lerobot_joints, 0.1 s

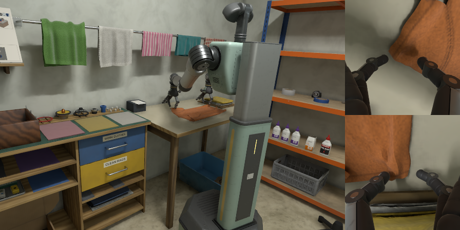R joints 52 6 8 43 -20 -95 -6, 720 -301 802, 0 1 -100, 95 30 1, 46, tips 0 -32 145, 23 101 131, 0 32 147, -23 103 129. L joints 51 -13 -11 42 5 -94 30, 701 57 797, 0 0 -100, -95 -31 0, 50, tips 0 35 145, 23 -101 131, 0 -32 147, -23 -102 130. Torso joints 716. Base. Camera -973 927 1286, 85 -44 -29, -45 -89 6
{"right_j1.pos": 51.6, "right_j2.pos": 5.7, "right_j3.pos": 7.5, "right_j4.pos": 42.7, "right_j5.pos": -20.4, "right_j6.pos": -94.5, "right_j7.pos": -6.4, "right_grip.pos": 36, "right_thumb_x.pos": 0.0, "right_thumb_y.pos": -31.5, "right_thumb_z.pos": 145.5, "right_index_x.pos": 23.0, "right_index_y.pos": 101.0, "right_index_z.pos": 130.7, "right_middle_x.pos": 0.0, "right_middle_y.pos": 31.7, "right_middle_z.pos": 146.9, "right_ring_x.pos": -23.0, "right_ring_y.pos": 102.5, "right_ring_z.pos": 129.0, "left_j1.pos": 50.6, "left_j2.pos": -12.7, "left_j3.pos": -10.8, "left_j4.pos": 42.2, "left_j5.pos": 5.1, "left_j6.pos": -93.9, "left_j7.pos": 29.6, "left_grip.pos": 40, "left_thumb_x.pos": 0.0, "left_thumb_y.pos": 35.3, "left_thumb_z.pos": 145.0, "left_index_x.pos": 23.0, "left_index_y.pos": -101.2, "left_index_z.pos": 130.5, "left_middle_x.pos": 0.0, "left_middle_y.pos": -32.3, "left_middle_z.pos": 146.6, "left_ring_x.pos": -23.0, "left_ring_y.pos": -101.6, "left_ring_z.pos": 130.2, "t1.pos": 715.9, "forward.pos": 0.0, "left.pos": 0.0, "turn_left.pos": 0.0}

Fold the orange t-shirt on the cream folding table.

{"right_j1.pos": 51.5, "right_j2.pos": 5.8, "right_j3.pos": 7.4, "right_j4.pos": 42.5, "right_j5.pos": -20.4, "right_j6.pos": -94.2, "right_j7.pos": -6.4, "right_grip.pos": 28, "right_thumb_x.pos": 0.0, "right_thumb_y.pos": -25.5, "right_thumb_z.pos": 145.5, "right_index_x.pos": 23.0, "right_index_y.pos": 102.7, "right_index_z.pos": 128.2, "right_middle_x.pos": 0.0, "right_middle_y.pos": 25.7, "right_middle_z.pos": 146.9, "right_ring_x.pos": -23.0, "right_ring_y.pos": 103.1, "right_ring_z.pos": 129.5, "left_j1.pos": 50.7, "left_j2.pos": -12.7, "left_j3.pos": -10.7, "left_j4.pos": 41.5, "left_j5.pos": 5.0, "left_j6.pos": -93.4, "left_j7.pos": 29.5, "left_grip.pos": 32, "left_thumb_x.pos": 0.0, "left_thumb_y.pos": 30.3, "left_thumb_z.pos": 145.0, "left_index_x.pos": 23.0, "left_index_y.pos": -102.8, "left_index_z.pos": 129.8, "left_middle_x.pos": 0.0, "left_middle_y.pos": -27.3, "left_middle_z.pos": 146.6, "left_ring_x.pos": -23.0, "left_ring_y.pos": -103.1, "left_ring_z.pos": 129.5, "t1.pos": 715.9, "forward.pos": -0.1, "left.pos": -0.1, "turn_left.pos": 0.0}
